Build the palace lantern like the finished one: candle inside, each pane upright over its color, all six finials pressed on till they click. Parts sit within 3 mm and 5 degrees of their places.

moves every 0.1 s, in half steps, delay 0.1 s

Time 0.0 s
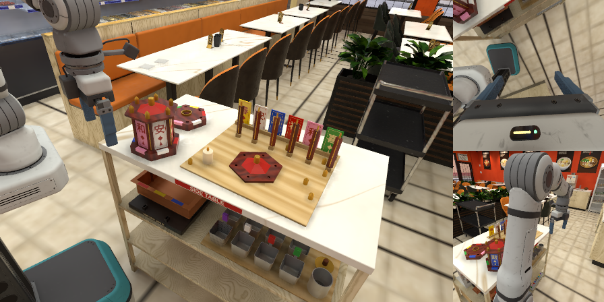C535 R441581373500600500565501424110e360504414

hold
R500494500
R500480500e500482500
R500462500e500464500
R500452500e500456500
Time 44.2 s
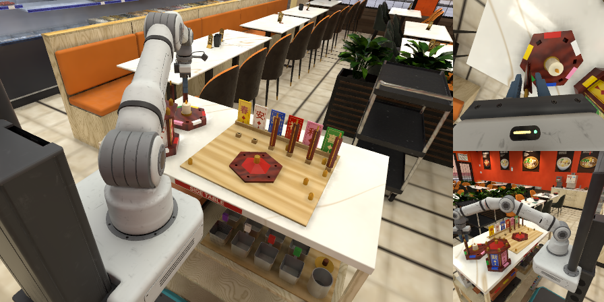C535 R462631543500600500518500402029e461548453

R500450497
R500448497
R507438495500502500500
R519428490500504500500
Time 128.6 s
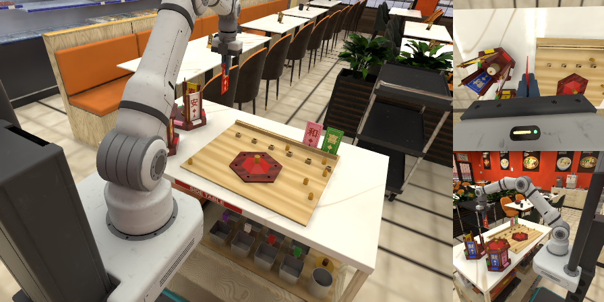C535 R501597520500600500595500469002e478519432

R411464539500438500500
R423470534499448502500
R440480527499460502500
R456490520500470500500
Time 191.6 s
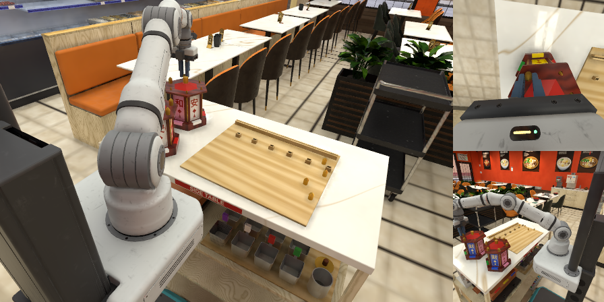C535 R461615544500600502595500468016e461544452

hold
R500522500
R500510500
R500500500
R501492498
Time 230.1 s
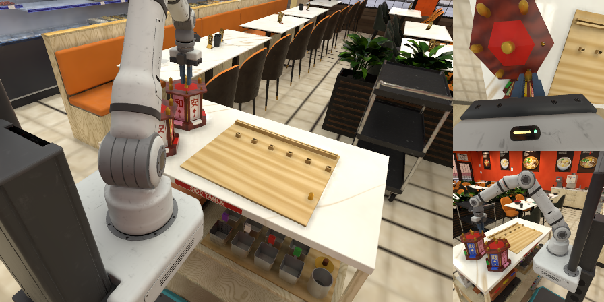C535 R468610509500600500595499468015e463511425

R500524500
R500522500
R500522500
R500520497
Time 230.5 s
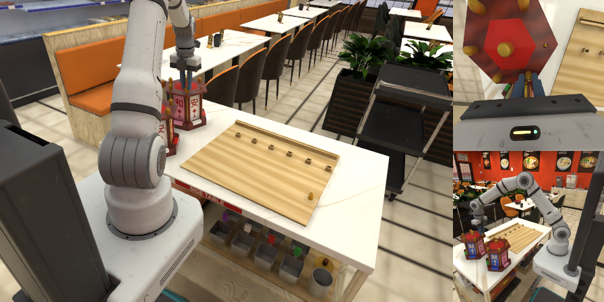C535 R468614509501600500595500468015e463512426

R500528497
R500536500
hold
R500532500
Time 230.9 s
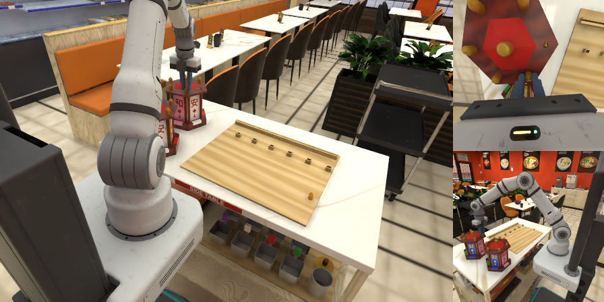C535 R468615509501600501595500468016e463513427

hold
hold
R500518500
R500508500
R500500500
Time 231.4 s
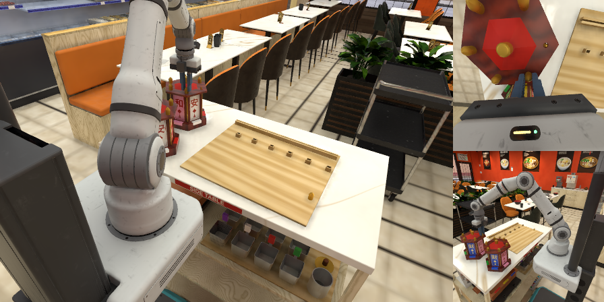C535 R468615509501600500595500468015e463513426

R500492497
hold
hold
hold
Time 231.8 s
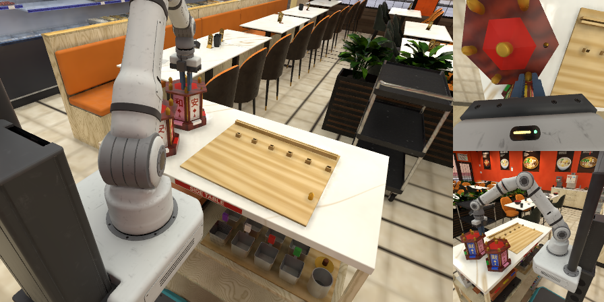C535 R468614509500600500595500468015e463512426

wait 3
R500500500
R500502500
R501502498
hold
hold
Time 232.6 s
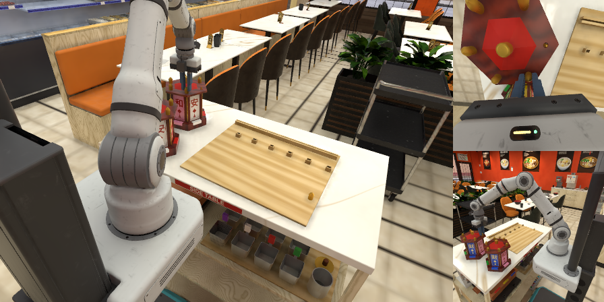C535 R468615509500600500595500468015e463513426

R500500500500500500500
R500500500500500500511
hold
hold
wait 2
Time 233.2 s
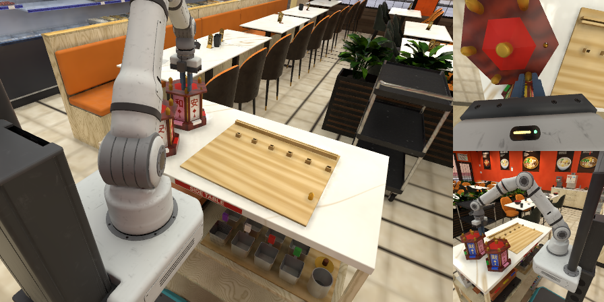C535 R468615509500600500595500468015e464513426

hold
hold
hold
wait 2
R498484499
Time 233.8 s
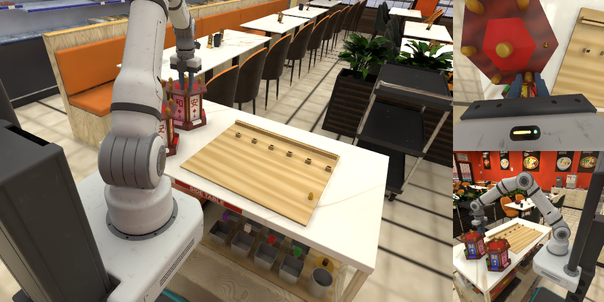C535 R468615509500600500595500468026e463513426

R500468497
R510468488
R525476477
R549484455
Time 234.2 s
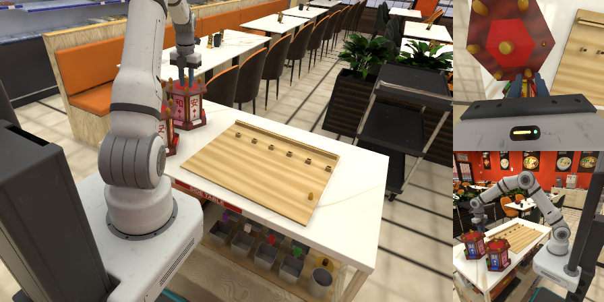C535 R469610507500600500595500468026e464510423

R569484436500500500506
R581488422
R586490419
R586496419
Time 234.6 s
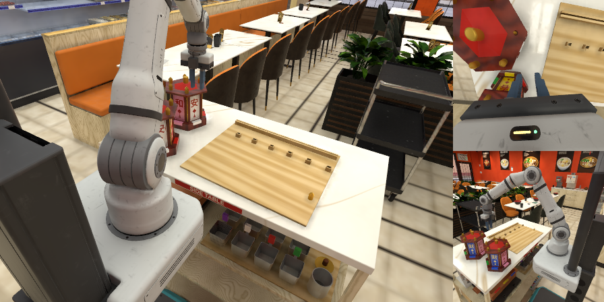C535 R485607493500600501595500468032e470503411

R588502417
R588506417
R586510419
R586516419
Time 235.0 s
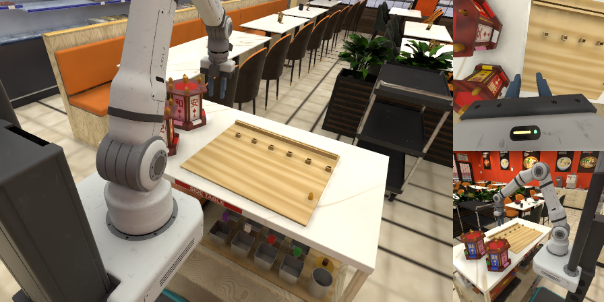C535 R503607476500600501595500468032e476498401

R586518419
R585522417
R585526420
R584528422
